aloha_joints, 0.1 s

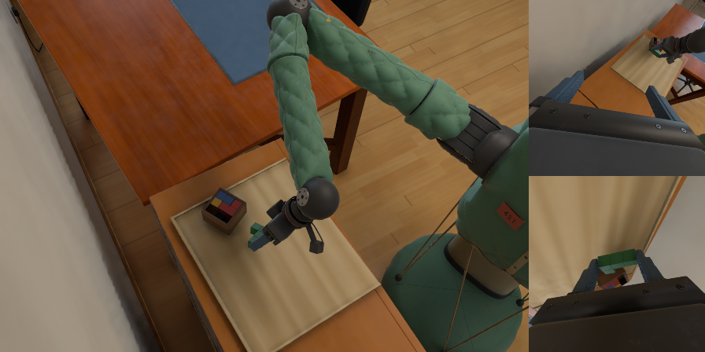R joints -38 112 49 131 -104 88 -39, 637 -413 86, 42 -34 -84, 91 18 38, 64. L joints 79 28 -37 106 -90 83 0, 746 3 311, 26 -78 -57, -95 -30 -2, 110. Torso joints 530. Camera 979 -54 1216, -35 -37 -86, -72 69 0
[1.375, 0.489, -0.650, 1.846, -1.564, 1.448, -0.003, 1.00, -0.660, 1.957, 0.855, 2.290, -1.820, 1.543, -0.673, 0.58, 0.530]

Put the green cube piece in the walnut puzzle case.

[1.373, 0.490, -0.649, 1.845, -1.563, 1.448, -0.005, 1.00, -0.630, 1.834, 0.891, 2.305, -1.838, 1.479, -0.461, 0.50, 0.530]
